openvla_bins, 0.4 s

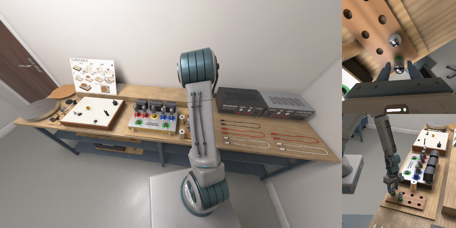R 161 127 810, 1 67 74, 79 45 -42, 46. Base. Head -10 48. Camera 759, 0 -67 -74

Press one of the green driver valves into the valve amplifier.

128 131 131 128 128 128 106 128 128 128 128 128
